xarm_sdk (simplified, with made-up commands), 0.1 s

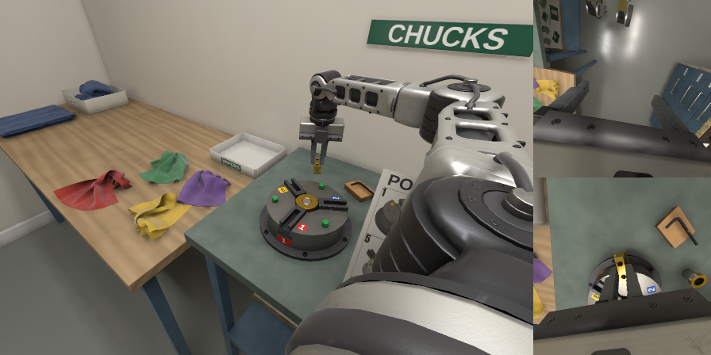R 343 -639 990, -1 -4 -100, -89 -46 2, 14. L 357 188 1307, 0 0 -100, 0 100 0, 110. Base. Head -53 36. Camera 93 -70 1357, 49 -65 -58, -79 -61 0
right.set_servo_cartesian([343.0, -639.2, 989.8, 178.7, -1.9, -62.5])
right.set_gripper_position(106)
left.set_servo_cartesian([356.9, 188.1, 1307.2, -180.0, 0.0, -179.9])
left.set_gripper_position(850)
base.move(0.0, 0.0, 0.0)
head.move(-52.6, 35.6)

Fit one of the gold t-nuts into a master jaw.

right.set_servo_cartesian([389.5, -611.4, 995.8, 179.1, -0.9, -45.0])
right.set_gripper_position(0)
left.set_servo_cartesian([357.0, 188.3, 1307.1, -180.0, 0.0, -179.9])
head.move(-52.6, 35.5)
